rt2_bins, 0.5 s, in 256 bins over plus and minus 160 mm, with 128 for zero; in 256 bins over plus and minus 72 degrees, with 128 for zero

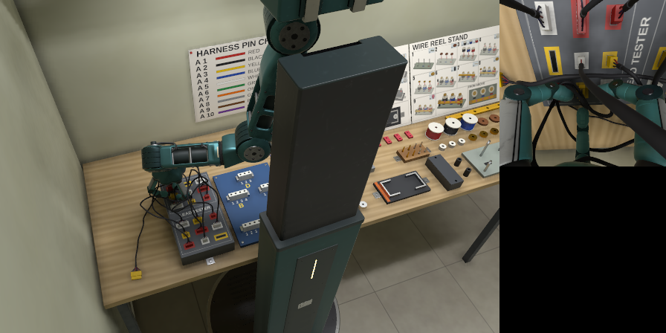R 238 274 842, -2 0 -100, -84 55 2, 32, tips 0 -23 136, 23 13 139, -20 12 136. Base. Camera -630 386 1924, 61 -26 -75, -38 -93 2

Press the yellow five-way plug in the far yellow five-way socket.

0 123 125 131 124 155 109 201 128 128 128 126 127 127 128 128 128 128 128 128
